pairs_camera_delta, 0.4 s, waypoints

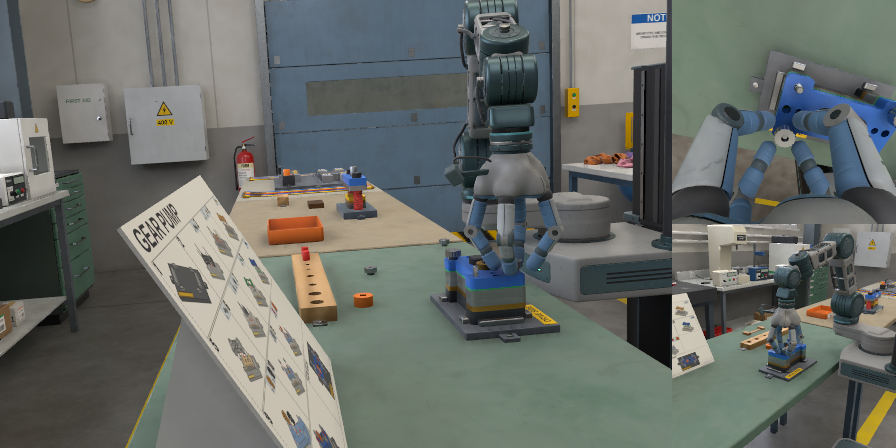R 263 52 989, 6 98 16, 41 -17 90, 35, tips 0 -27 157, 27 0 158, 0 27 158, -27 0 158. Base. Camera 1177, -6 -99 -16

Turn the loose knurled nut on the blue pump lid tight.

position x=+0 y=+0 z=+0 rotation rx=+0.0 ry=+0.1 rz=+0.0 grip=-13 thumb thumb_x=+0 thumb_y=+7 thumb_z=+0 index index_x=-9 index_y=+0 index_z=+0 middle middle_x=+0 middle_y=-8 middle_z=+0 ring ring_x=+8 ring_y=+0 ring_z=+0 | base forward=+0 left=+0 turn_left=+0.0
